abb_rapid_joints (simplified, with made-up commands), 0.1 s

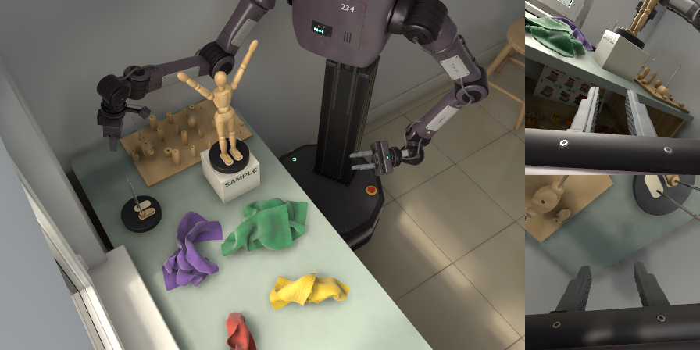R joints 36 19 16 72 -8 -101 46, 599 -482 980, 12 -18 -98, 87 49 2, 49. L joints -22 39 -64 66 55 66 -109, 192 150 772, 64 -76 12, -72 -54 43, 30. Torso joints 794. Base. Camera 1274 391 2207, -51 -28 -82, -46 89 -2
T_ROB_R: MoveAbsJ [35.6,18.5,16.0,71.8,-8.5,-100.7,45.5], v10, fine, tool0;
T_ROB_R: g_MoveTo 48.7;
T_ROB_L: MoveAbsJ [-21.7,38.5,-64.3,66.0,55.3,66.4,-109.2], v10, fine, tool0;
T_ROB_L: g_MoveTo 29.9;
Set_torso [793.9];
Set_base [0.0,0.0,0.0];

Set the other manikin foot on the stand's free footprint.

T_ROB_R: MoveAbsJ [34.7,20.6,19.1,66.6,-12.1,-93.8,39.2], v300, fine, tool0;
T_ROB_R: g_MoveTo 58.7;
